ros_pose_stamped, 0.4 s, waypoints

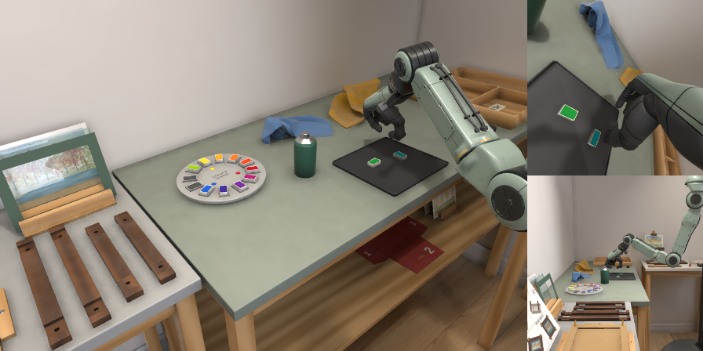R 545 -315 55, -16 -30 -94, 92 -38 -4, 17, tips 23 31 129, 23 82 131, 8 52 90, -13 48 80. Base. Camera 162 601 530, 57 -63 -53, -76 -65 -5
pose: {position: {x: 0.5446, y: -0.3145, z: 0.0551}, orientation: {x: 0.816, y: 0.551, z: -0.154, w: 0.079}}
gripper: {position: 0.0167}
thumb: {thumb_x: 0.0227, thumb_y: 0.0313, thumb_z: 0.1289}
index: {index_x: 0.0228, index_y: 0.0818, index_z: 0.1306}
middle: {middle_x: 0.0082, middle_y: 0.0523, middle_z: 0.0895}
ring: {ring_x: -0.0131, ring_y: 0.0481, ring_z: 0.0796}
base: {forward: 0.0000, left: 0.0000, turn_left: 0.000}

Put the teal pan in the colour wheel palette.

pose: {position: {x: 0.4991, y: -0.3103, z: 0.0218}, orientation: {x: 0.823, y: 0.540, z: -0.158, w: 0.079}}
gripper: {position: 0.0171}
thumb: {thumb_x: 0.0227, thumb_y: 0.0314, thumb_z: 0.1289}
index: {index_x: 0.0228, index_y: 0.0822, index_z: 0.1306}
middle: {middle_x: 0.0082, middle_y: 0.0523, middle_z: 0.0896}
ring: {ring_x: -0.0131, ring_y: 0.0481, ring_z: 0.0797}
